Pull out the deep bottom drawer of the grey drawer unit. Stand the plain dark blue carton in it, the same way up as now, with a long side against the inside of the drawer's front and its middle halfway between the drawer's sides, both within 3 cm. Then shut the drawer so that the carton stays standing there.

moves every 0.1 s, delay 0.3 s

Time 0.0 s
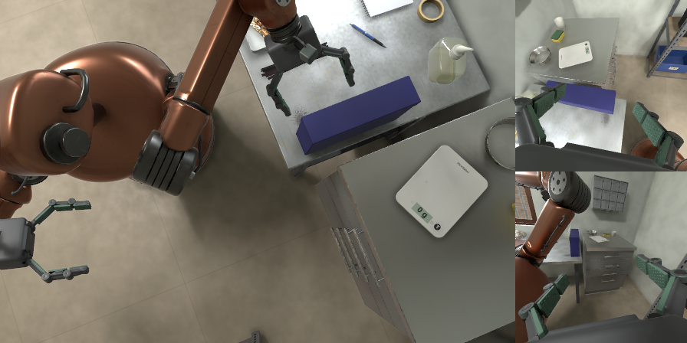C582 R404713244597521511518464408138e291767213 L531704320545577454412531464138e453678279

hold
L502503494502499499500
L506507484505498497500
R500500500 L512513467510495493500
L518518452514493490500
L521523442517491488500
L523524438519491487500
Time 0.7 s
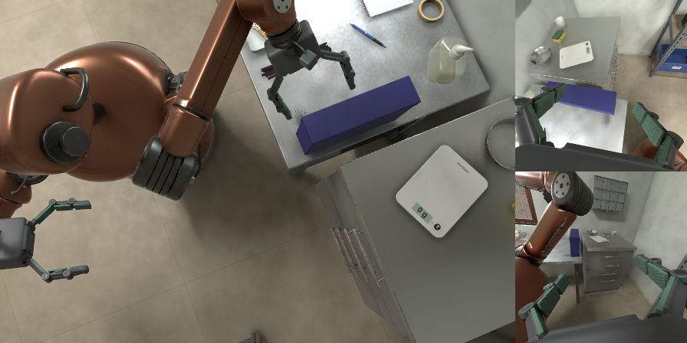C582 R404713244597521510518464408138e291767213 L532706316548577459413535464138e452683273

L523525438519491487500
L523525438519491487460
L523525438519491487460
L523524437519491487460
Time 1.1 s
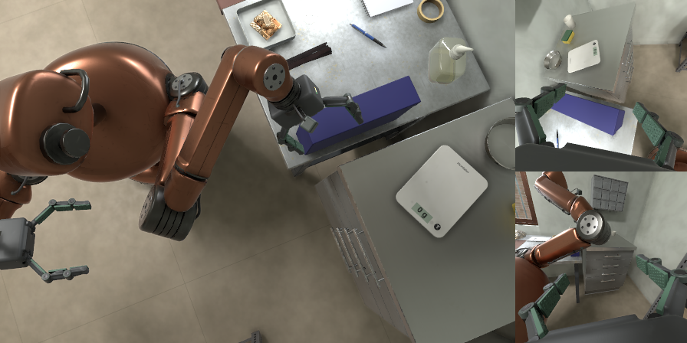C582 R404713244597521510517464408138e291767213 L540714295563576481424554465138e448712252

L523524437518491487460
L523524437518492487460
L523524438518492487460
L523524437519492487460
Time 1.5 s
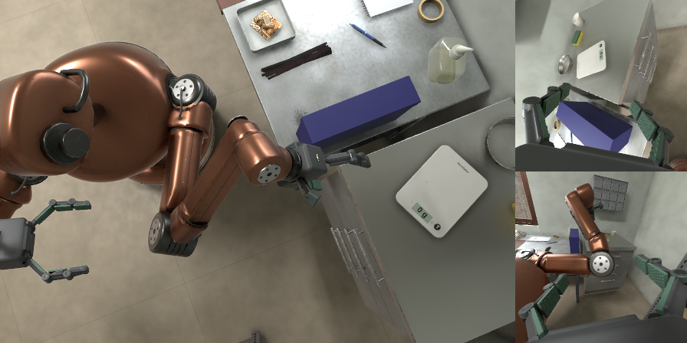C582 R404713244597521510517464408138e291767213 L547722274574567505437572472118e445744244

L522524437519491487460
L522524437519491487460
L521525438518492486460
L520528440518494486468
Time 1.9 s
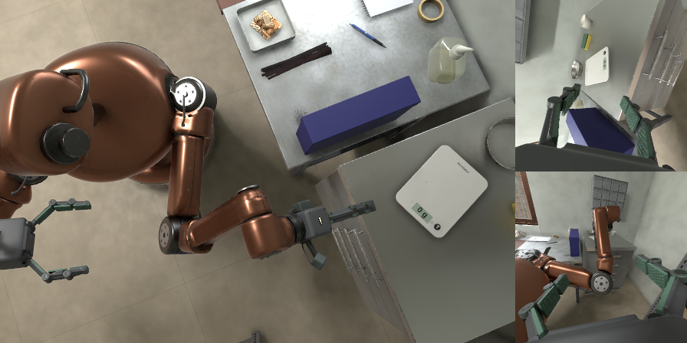C582 R404713244597521510517464408138e291767213 L555730253581552527451586483081e446766244

L515535445517498484500
L510544451516502483500
L504552455515506482500
L501556457515508482500
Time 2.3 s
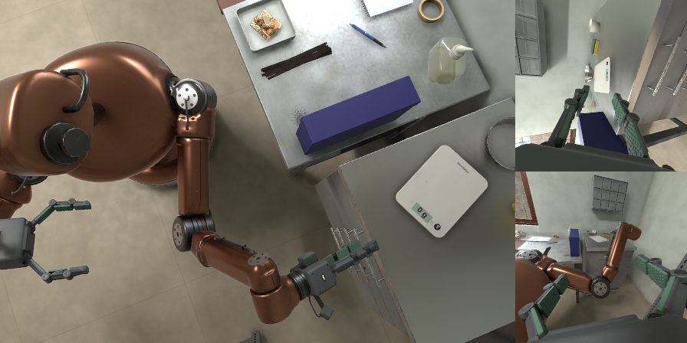C582 R404713244597521510517464408138e291767213 L562740232585530543467594500045e453779246

L500557459515508482500
L500558459515508481500
L500558459515508481500
L500558458515508481500
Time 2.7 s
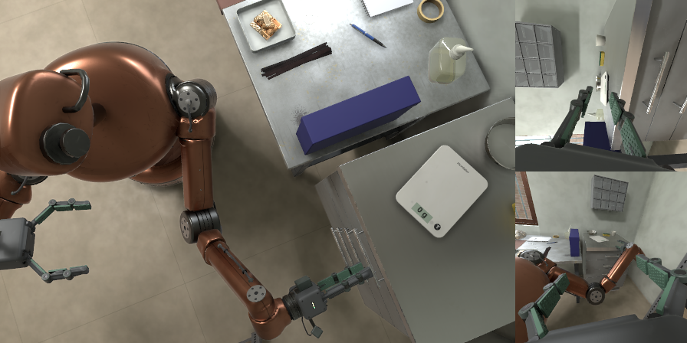C582 R404713244597521510518464408138e291767213 L563758217592504540488598519040e453798253

L500556462515509482500
L499553466515510484500
L498546476516512487500
L497538486516514490500
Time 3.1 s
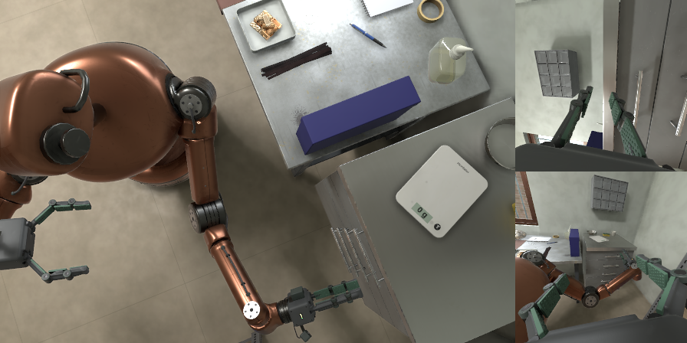C582 R404713244597521510517464408138e291767213 L562778203592477530512593535040e459810260

L496531495517516492500
L495529499517517494500
L494528501518517494500
L494528501518517494500
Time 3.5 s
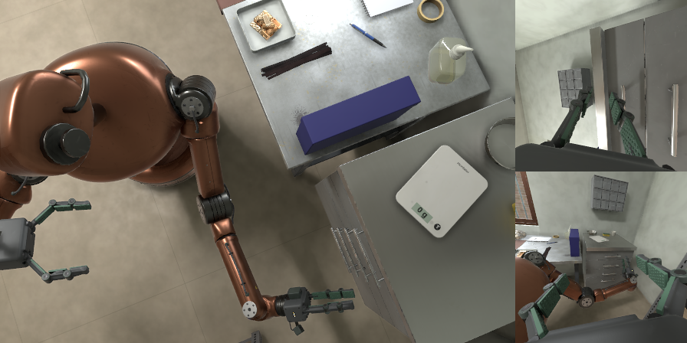C582 R404713244597521511518464408138e291767213 L562793196591460510530582548040e460822269

L495527501518517493500
L495528501518517494500
L494528501518517494500e502529548
L494528501517517494500e505526547
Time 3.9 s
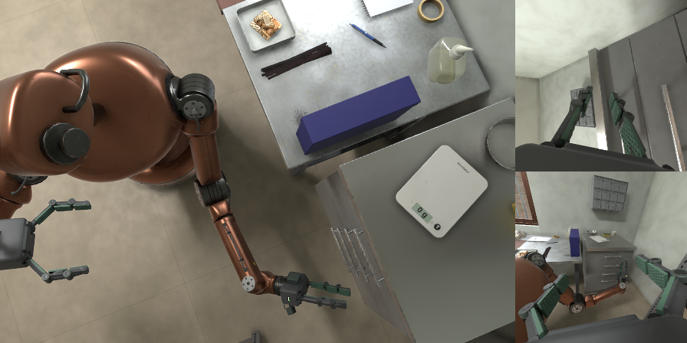C582 R404713244597521511518464408138e291767213 L560802196588455483546568557040e456836284

L494528501517518493500
L495529501517518494500
L495529502518517494500
L494528501518517494500
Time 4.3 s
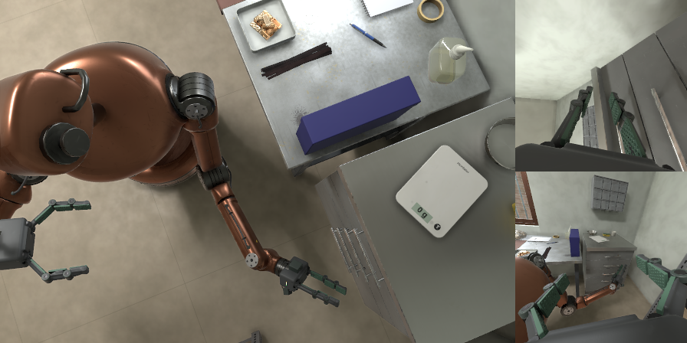C582 R404713244597521511518464408138e291767213 L558812196579455457562553558040e457845300

L494528501518517493500
L495529501518518494500
L495529501518517494500
L494528502518517494500
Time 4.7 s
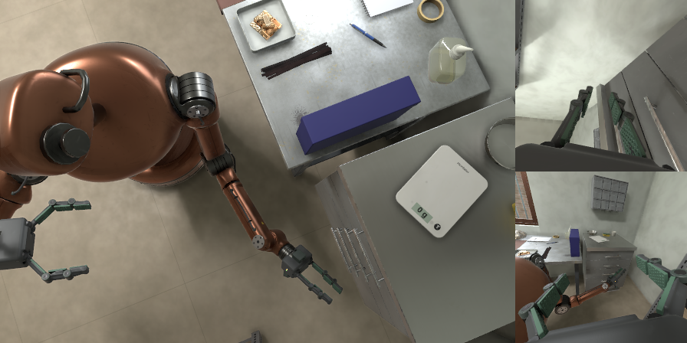C582 R404713244597521511518464408138e291767213 L556822197565462434576536554040e461850313

L495525502519514494500
L496521503520511495500
L497515503522508495500
L498513504524505495500
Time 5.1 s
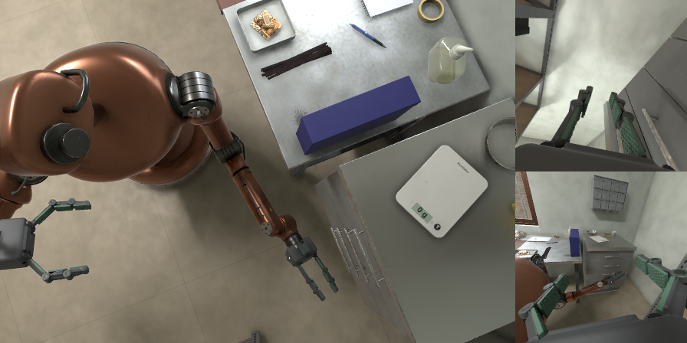C582 R404713244597521511518464408138e291767213 L554832197548474416588520544040e469851325

L499512506524504495500
L498513506525503496500
L499513506525503496500
L499512505525503495500
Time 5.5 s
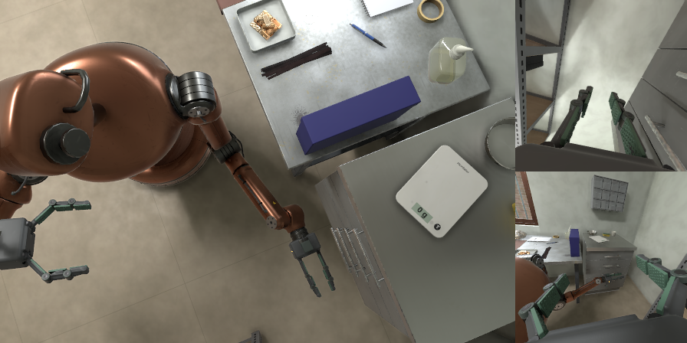C582 R404713244597521511518464408138e291767213 L553837199539495408592503539040e463851321

L499511505524503495500
L499512505524503495500
L499512506524502495500
L499511506524503495500e513494488
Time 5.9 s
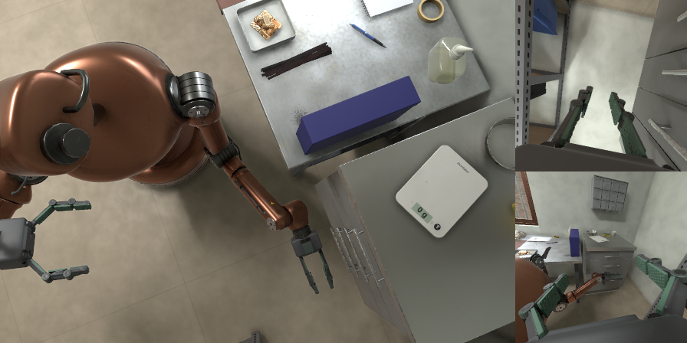C582 R404713244597521511518464408138e291767213 L553841201536520409593487534040e463850317

L498511506525503495500
L499511506525503495500
L499513508524501493500
L500515512522498491500
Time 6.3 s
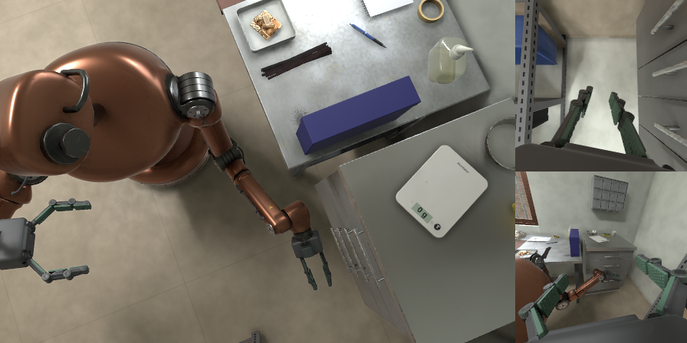C582 R404713244597521510518464408138e291767213 L552845203535542417593473525040e468849313

L500517515519495488500
L501517518517492486500
L501519520517490485500
L502518520516490484500
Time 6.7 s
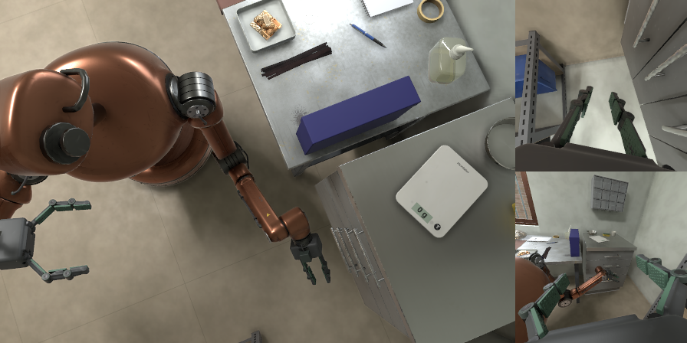C582 R404713244597521511518464408138e291767213 L552850206541559431589458517040e470847311

L501518520516490484500
L502519521516490483500
L501518521517490483500
L501518521517490483500
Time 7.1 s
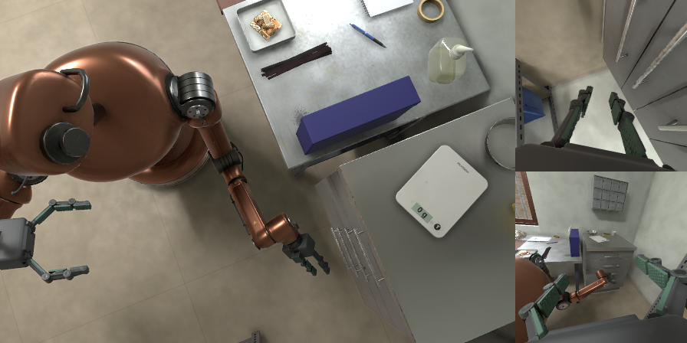C582 R404713244597521511518464408138e291767213 L553856213559562448578440517040e465849312

L501515518515491485500
L501513515512493488500
L500508510507495492500
L500504506
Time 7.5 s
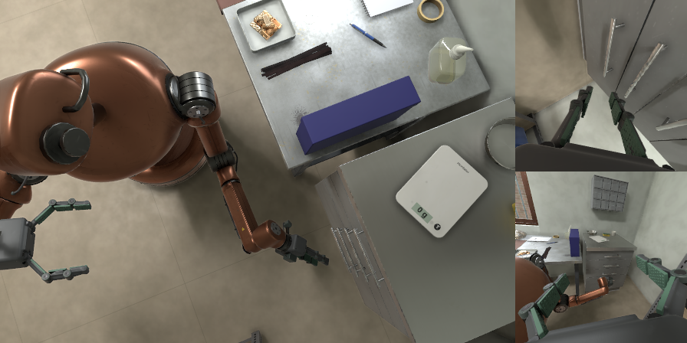C582 R404713244597521510518464408138e291767213 L553862220575557467563423511040e461850314

L500501503501499498500
hold
L500500500
hold
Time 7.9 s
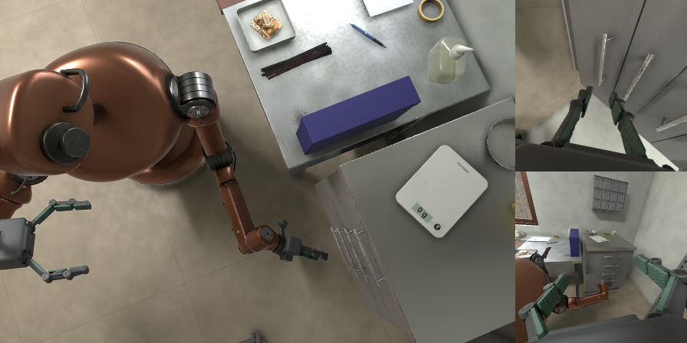C582 R404713244597521510518464408138e291767213 L553865223581553474557418509040e460850314

L502502501500499500500
L504504503500497500500
L509510506500493500500
L513517509500489500500
L519524512500487500500
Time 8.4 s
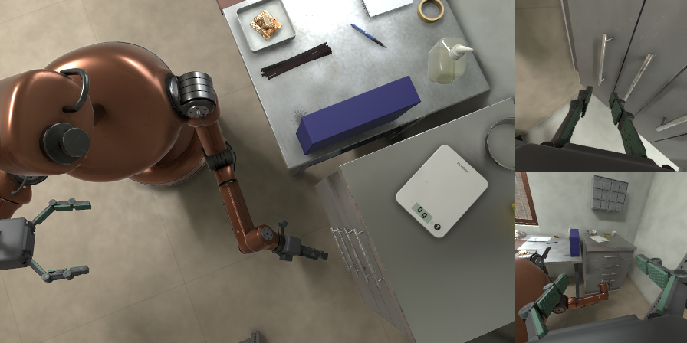C582 R404713244597521510518464408138e291767213 L553865223581553475556418509040e460850314

L524529513500486500500
L529529510500487500500
L533529507500490501500
L534525503500494501500
